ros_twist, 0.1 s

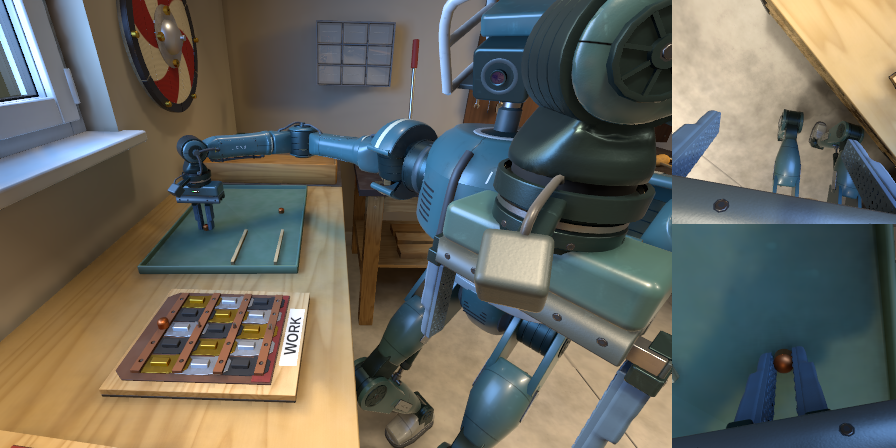R 431 -551 29, 0 1 -100, 80 -60 -1, 16. L 415 243 250, 0 0 -100, 0 -100 0, 110. Base. Camera 613 307 455, -52 -72 -46, -82 58 2

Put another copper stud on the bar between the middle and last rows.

right_twist: {linear: {x: 0.007, y: 0.012, z: 0.097}, angular: {x: 0.00, y: 0.00, z: 0.00}}
right_gripper: {position: 0.000}
left_twist: {linear: {x: 0.000, y: 0.000, z: 0.000}, angular: {x: 0.00, y: 0.00, z: 0.00}}
left_gripper: {position: 0.110}
cmd_vel: {linear: {x: 0.000, y: 0.000}, angular: {z: 0.00}}
